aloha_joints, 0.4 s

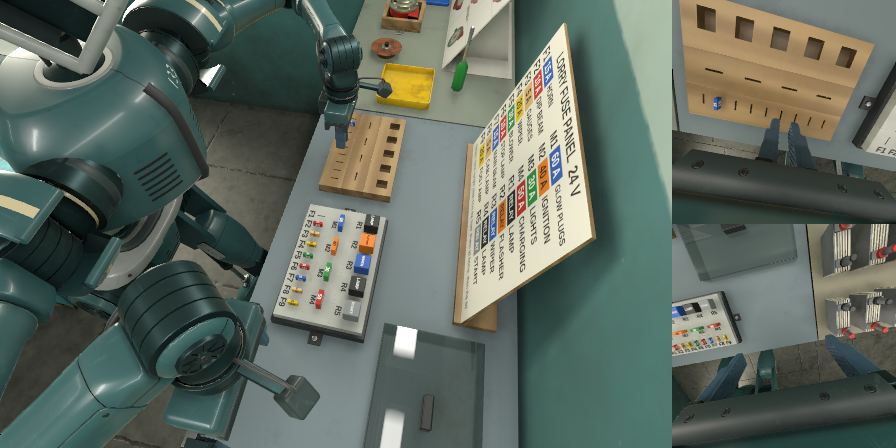R joints 107 73 -77 120 -71 112 -129, 342 -318 251, 0 0 -100, 0 -100 0, 110. L joints 74 71 -77 132 -95 91 -121, 334 265 74, 0 0 -100, -2 -100 0, 14. Torso joints 369. Base. Camera 473 -401 726, -13 55 -82, 98 21 -2
[1.294, 1.238, -1.350, 2.296, -1.665, 1.594, -2.115, 0.13, 1.860, 1.275, -1.344, 2.087, -1.233, 1.954, -2.254, 1.00, 0.369, 0.000, 0.000, 0.000]

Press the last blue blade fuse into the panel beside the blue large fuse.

[1.240, 1.486, -1.333, 2.191, -1.647, 1.512, -2.457, 0.13, 1.860, 1.274, -1.344, 2.087, -1.233, 1.955, -2.254, 1.00, 0.369, 0.000, 0.000, 0.000]
